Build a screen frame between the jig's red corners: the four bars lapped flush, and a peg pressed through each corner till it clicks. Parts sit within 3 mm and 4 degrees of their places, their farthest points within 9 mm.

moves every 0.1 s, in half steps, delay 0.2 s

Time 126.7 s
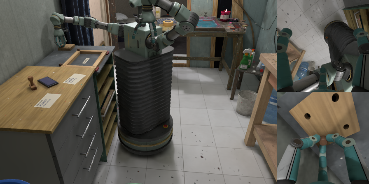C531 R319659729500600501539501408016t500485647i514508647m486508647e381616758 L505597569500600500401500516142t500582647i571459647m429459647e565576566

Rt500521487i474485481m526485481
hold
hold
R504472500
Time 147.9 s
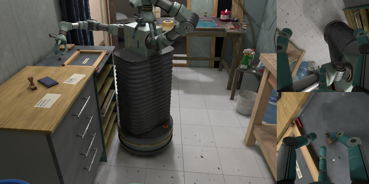C531 R333655670490567426487573567036t500474646i523513647m477513647e384625765 L505597569500600500401500516142t500582647i571459647m429459647e565576566

R501512502470516482500
R501508502481508490500
hold
hold
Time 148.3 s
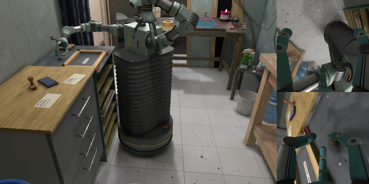C531 R333656670488550414506587550036t500474646i523513647m477513647e388629771 L505597569500600500401500516142t500582647i571459647m429459647e565576566

R503498501500500500500
hold
R502500499
R502510499
R501524497502500499500
R500532500
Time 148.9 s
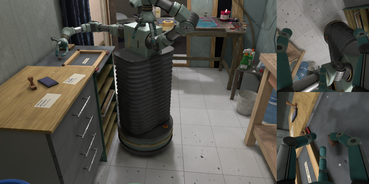C531 R332657670488548413507588547036t500474646i523513647m477513647e389630772 L505597569500600500401500516142t500582647i571459647m429459647e565576566

R500532500
R501524502
R503514501
R503506501
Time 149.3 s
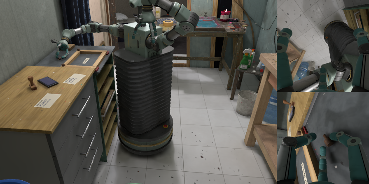C531 R332662670488549413507587548036t500474646i523513647m477513647e388631771 L505597569500600500401500516142t500582647i571459647m429459647e565576566

hold
Ri500501500
Rt500503500i496499500m504498500
Rt500511500i490495500m510495500
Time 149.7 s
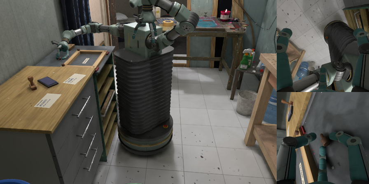C531 R332664670488549413507587548035t500474646i523512647m478512647e388632771 L505597569500600500401500516142t500582647i571459647m429459647e565576566

Rt500502499i495499498m504498498
Rt500507498i490495496m509495496
Rt500508496i487493493m513493493
Rt500510497i487493494m514493494
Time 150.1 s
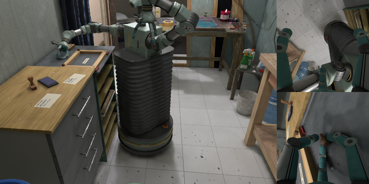C531 R332664670488549414507587548024t500480646i518509646m483509646e388632771 L505597569500600500401500516142t500582647i571459647m429459647e565576566

hold
Rt500503498i487496494
Rt500503498m513496494
hold
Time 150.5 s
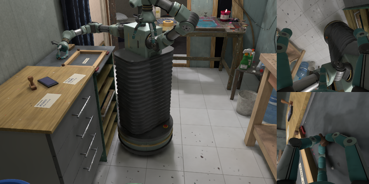C531 R332664670488549413507587548016t500486644i516506645m484506645e388632771 L505597569500600500401500516142t500582647i571459647m429459647e565576566

hold
R509474495503498505500
R519452489508496510500
R544434472520490523500t500503499i486497494
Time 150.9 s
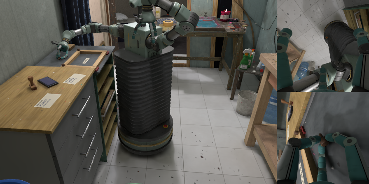C531 R332664670488549414507587548016t500486643i516506645m484506645e388632771 L505597569500600500401500516142t500582647i571459647m429459647e565576566

R568434454533484535500m514497494
R587446439541480546500
R594460435546478550500
R596476434547474549500
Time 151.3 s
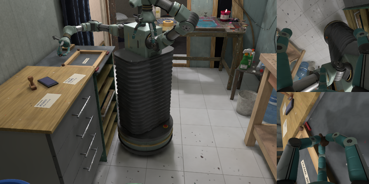C531 R340654664486558420491580559016t500486644i516506645m484506645e388628771 L505597569500600500401500516142t500582647i571459647m429459647e565575566

R596484434549472548500
R596490434550470546500e455442401
R596494434552468545500
R596494434553466542500
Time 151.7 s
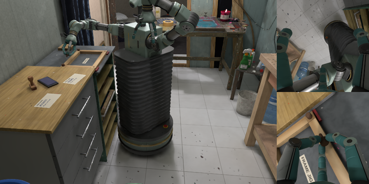C531 R357651653478573436460553575016t500486644i516506645m484506645e382622761 L505597569500600500401500516142t500582647i571459647m429459647e565575566

R598496433554464536500
R598496433555464534500i486497494m514497493
R598496433556462531500
R599496435558462530500t500502499
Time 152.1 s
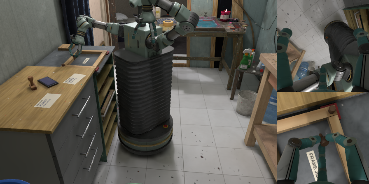C531 R373651642470584456435516574016t500486644i516506645m484506645e375609739 L505597569500600500401500516142t500582647i571459647m429459647e565575566

R599498435557460526500
R599498435558460523500
R596500434559460520500
R596502434560462517500i485498494
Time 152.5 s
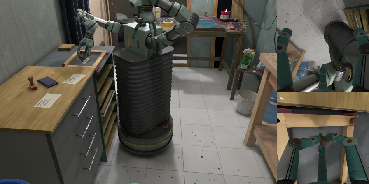C531 R390651630462590478420479556016t500486644i516506645m484506645e378592708 L506597569500600500401500516142t500582647i571459647m429459647e565575566

R592506438557464512500m515498494
R574508452546470509500
R551510468532478505500
R530508484517488502500m515497493
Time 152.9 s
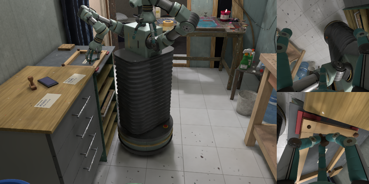C531 R407652619455589501414456525016t500486644i516507645m484506645e394581678 L506597568500600500401500516142t500582647i571459647m429459647e565575566

R516506491510492501500
R510502497504496500500
hold
hold
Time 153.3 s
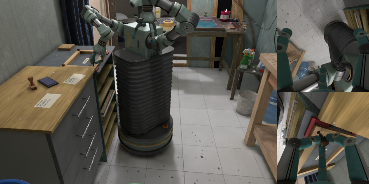C531 R412654616452588508413452512016t500486644i516507645m484507645e403580667 L506597569500600500401500516142t500582647i571459647m429459647e565575566

hold
Ri485497493
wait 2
R498498505t500501500
Rm516497493
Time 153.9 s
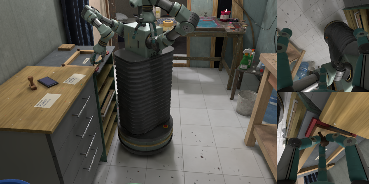C531 R412654615453588508413452511016t500486644i516507645m484507645e403580667 L506597569500600500401500516142t500582647i571459647m429459647e565575566

hold
hold
R497500504
R497502504499502498500
R497504504
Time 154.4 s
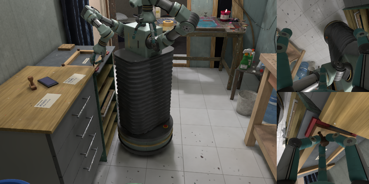C531 R412654616453588508413452511016t500486644i516507645m484507645e403580667 L506597569500600500401500516142t500582647i571459647m429459647e565575566

R499504503
R499504503
R500504504
R502506504
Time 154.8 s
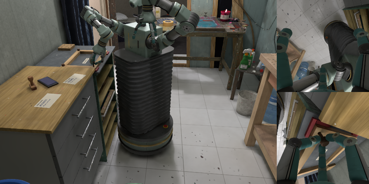C531 R412655616453588508413453512016t500486644i516507645m484507645e402581667 L506597569500600500401500516142t500582647i571459647m429459647e565575566

R502506504
R501508502
R499508503
R499508503i484498493
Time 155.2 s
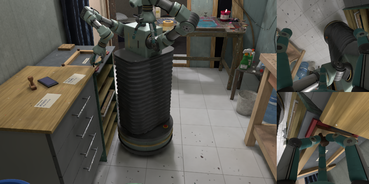C531 R412656616453588508413453512016t500486644i516507645m484507645e402581667 L506597569500600500401500516142t500582647i571459647m429459647e565575566

R499506503m516498493
Ri485498494
hold
hold
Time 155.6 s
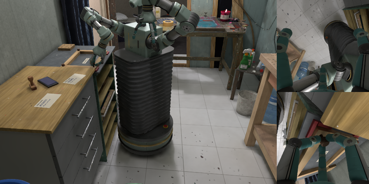C531 R412657616453588508413453512016t500486644i516507645m484507645e402582666 L506597569500600500401500516142t500582647i571459647m429459647e565575566

R499498503
hold
hold
hold
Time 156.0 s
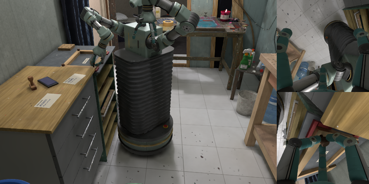C531 R412657616453588508413453512016t500487644i516508645m485507645e402582666 L506597569500600500401500516142t500582647i571459647m429459647e565575566

Rt501500500i485497493
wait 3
Ri489498495m511497495
R500500504i497499499m503499499
R500502504t500499500i501500500m499501500
Rt500498500i502501500m498501500
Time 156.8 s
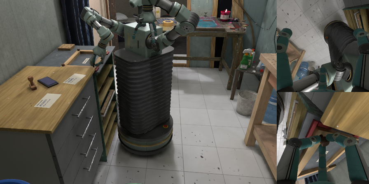C531 R412657616453588508413453512017t500486644i516507645m484507645e402582666 L506597569500600500401500516142t500582647i571459647m429459647e565575566

Rt500498500i501501500m499501500
hold
R499498503499500498500
R497494504496500489500
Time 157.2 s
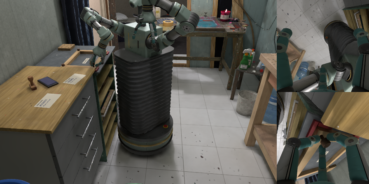C531 R412658616453588508413453512021t500484644i519508646m482508646e402582666 L506597569500600500401500516142t500582647i571459647m429459647e565575566

R495492503495500478500
R493490504492500465500
R491488505492500456500
R489488506492500452500
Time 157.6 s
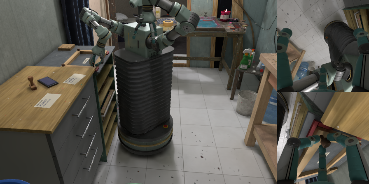C531 R411657616461592507409460513021t500484644i519508646m482508646e399583669 L506597569500600500401500516142t500582647i571459647m429459647e565575566

R489488504492500452500t500495502i499502500m501502500
R490492503493500458500t500499501i495499499m505499499
R493494504493500467500t500501500i493498497m507497497
Rt500504499i492497497m507496497
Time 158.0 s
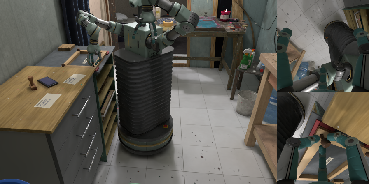C531 R410656616488599502402488514023t500482645i518509646m482509646e389589678 L505597569500600500401500516142t500582647i571459647m429459647e565575566

R497496504498500492500t500497502i500502501m499502501
Ri501503502m498504502
hold
R502498504m500503501
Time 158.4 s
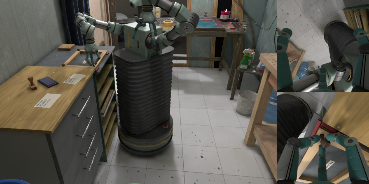C531 R410656616499600500401499514022t500482646i518509646m483508646e385594682 L506597569500600500401500516142t500582647i571459647m429459647e565575566

Rm500501500
Rm501499500
Rt500502499i498499499m502498499
Rt500506499i495496499m506496499
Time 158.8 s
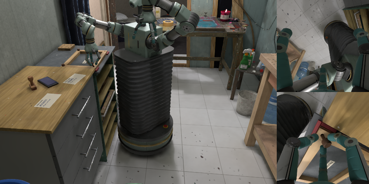C531 R410656616499600500401499514026t500480647i518511647m482512647e385594682 L506597569500600500401500516142t500582647i571459647m429459647e565575566

Rt500505500
Rt500501499i496498498m504498498
Rt500502498i492497496m508496496
Rt500503497i491497495m509496495
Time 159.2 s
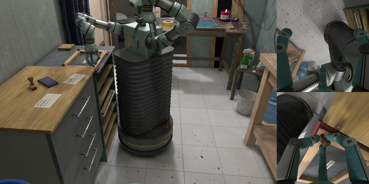C531 R410656616499600500401499514019t500485646i517508647m483509648e385594682 L506597569500600500401500516142t500582647i571459647m429459647e565575566

hold
Rt500501499
Rt500501500
hold
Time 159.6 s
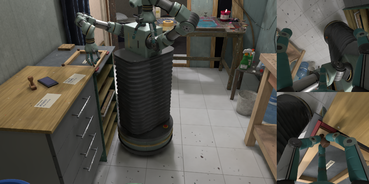C531 R410656616499600500401499514016t500486644i516507646m484506646e385594682 L506597569500600500401500516142t500582647i571459647m429459647e565575566

hold
hold
R497476506500502500500
R491456516502506499500
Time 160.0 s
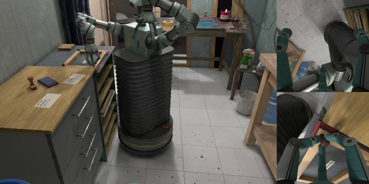C531 R410656616499600500401499514017t500486644i517507646m484506646e385594682 L506597569500600500401500516142t500582647i571459647m429459647e565575566

R472448545506516499500
R451458577510528497500
R434474600512540498500m508499497
R426486611513544499500
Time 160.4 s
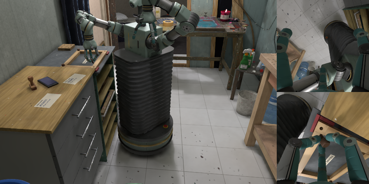C531 R407649620500600503402499520017t500486644i517507646m484506646e386590685 L506597568500600500401500516142t500582647i571459647m429459647e565575566

R424494615514546501500
R425498612517544502500
R425498612518546504500
R425498612518544504500
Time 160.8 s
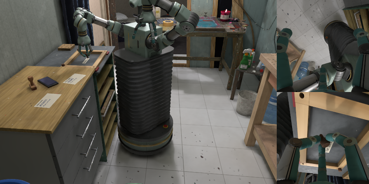C531 R394647639502599510411497545017t500486644i516507646m484506646e381588701 L505597569500600500401500516142t500582647i571459647m429459647e565575566

R426498614516544505500
R426498614517544507500
R426498614516544509500
R425498612516544509500
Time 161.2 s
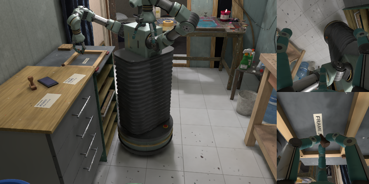C531 R380647659504598520426490567017t500486644i516507646m484506646e380588716 L506597569500600500401500516142t500582647i571459647m429459647e565576566

R425500612516544509500
R425500612519544510500i492499497
R425498612520544512500
R425498612518542513500
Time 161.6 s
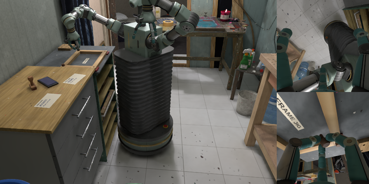C531 R367647679505596528448479583017t500486644i516507646m484506646e381587729 L506597569500600500401500516142t500582647i571459647m429459647e565576566

R425498612518542513500
R426498614519540514500e502512533
R426498611520540516500e499518528
R426502611519540517500
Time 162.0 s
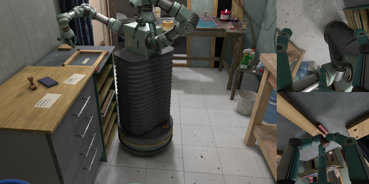C531 R353647698508593537473467590017t500486644i516507646m484506646e383587738 L505597569500600500401500516142t500582647i571459647m429459647e565576566

R427508608519540517500
R433516603518536515500e491526509
R451528577514526513500e486538508
R471538548509516509500
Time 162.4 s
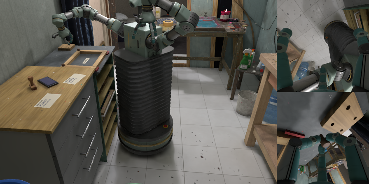C531 R339648718509589545499455589017t500486644i516507646m484506646e383590743 L505597569500600500401500516142t500582647i571459647m429459647e565576566

R488530520
R498514508
hold
hold
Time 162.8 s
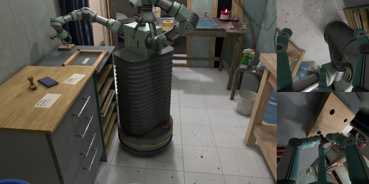C531 R334654726510587548510451587017t500486644i516507646m484506646e381596745 L505597569500600500401500516142t500582647i571459647m429459647e565576566

hold
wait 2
R504496498
hold
R504496498
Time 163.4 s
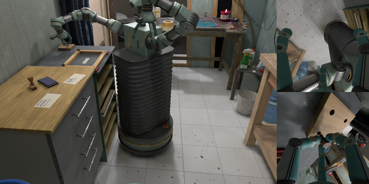C531 R334654726509587549510451586017t500486644i516507646m484506646e381596745 L505597569500600500401500516142t500582647i571459647m429459647e565576566

hold
hold
R503502501501502502500
R503506501499502503500
R503510501m509500497
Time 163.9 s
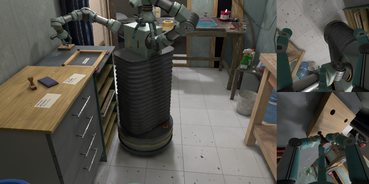C531 R334654726509587548510451587017t500486644i516507646m484506646e381596745 L505597569500600500401500516142t500582647i571459647m429459647e565576566

R503510501
R503512501
R503512501
R503510501498500501500m508499496
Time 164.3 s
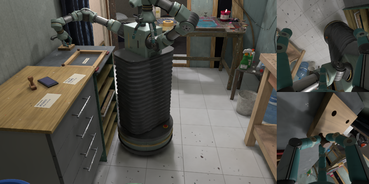C531 R334656726509587548511451587017t500487644i517507646m484507646e381597745 L505597569500600500401500516142t500582647i571459647m429459647e565576566

R501506502496500500500
R501504502488500502500
R502502504480500504500m508498497
R503500505470500507500t500501499
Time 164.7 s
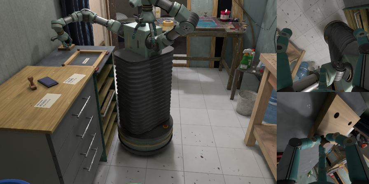C531 R334658726509588547511453587017t500487644i517507646m484507646e380599746 L505597569500600500401500516142t500582647i571459647m429459647e565576566

R503498505464500509500
R504498507459500509500
R504500507458500507500i492498497
R503500505460500506500t500500501
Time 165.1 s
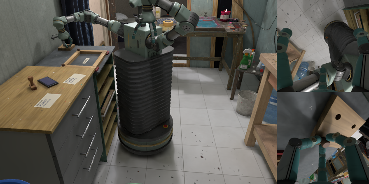C531 R334659726505595530512470594016t500487644i517507646m484507646e382602755 L505597569500600500401500516142t500582647i571459647m429459647e565576566

R502500504463500507500
R504500503472500506500
R504500503480500504500
Rt500497500i495500498m505500498
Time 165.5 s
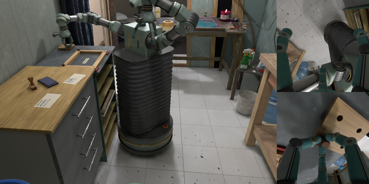C531 R334660726501600507513493599016t500487644i517507646m484507646e387609766 L505597569500600500401500516142t500582647i571459647m429459647e565576566

Rt500492502i500503500m500503500
Rt500490502i504505501m496505501
Rt500492502i504505501m496505501
Ri504504501m496504501
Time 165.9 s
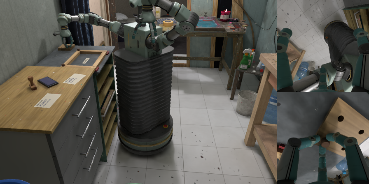C531 R334660726500600500513500599021t500482645i518508646m483508646e388611770 L505597569500600500401500516142t500582647i571459647m429459647e565576566

R502498504i503503501m496503501
R502496508i503503501m496503501
R504494511
R504494511
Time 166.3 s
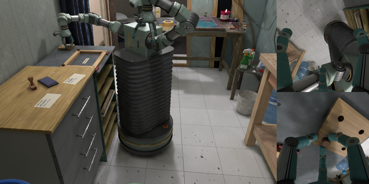C531 R334660726500600500513500599031t500476647i520512646m480512646e388611769 L505597569500600500401500516142t500582647i571459647m429459647e565576566

Rm499500500
Ri499499500m501499500
hold
Rm502499500
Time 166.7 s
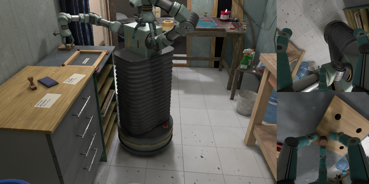C531 R334660728500600500513500599033t500476647i522513647m478513647e389612770 L505597569500600500401500516142t500582647i571459647m429459647e565576566

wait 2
R503496501498500501500t500503499i497498499m503498499
R502496504t500507498i492495497m508495497
Rt500508500i493496500m507496500
Rt500505500i496497500m504498500
Rt500507497i490494495m510494495
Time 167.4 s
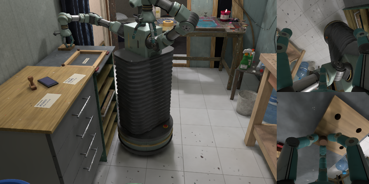C531 R334659728500600500513500599022t500481646i517510645m484510645e389612771 L505597569500600500401500516142t500582647i571459647m429459647e565576566

Rt500514491i480488486m520489486
Rt500518489i475486482m524486482
Ri477487484m523487484
hold
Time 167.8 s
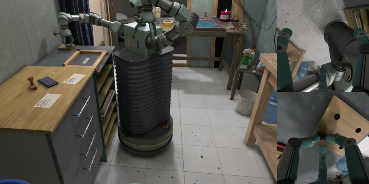C531 R334659728500600500513501599016t500484645i514508645m486508645e389612771 L505597569500600500401500516142t500582647i571459647m429459647e565576566

hold
R502474499
R504446498
R505412497
R510394490500498500500
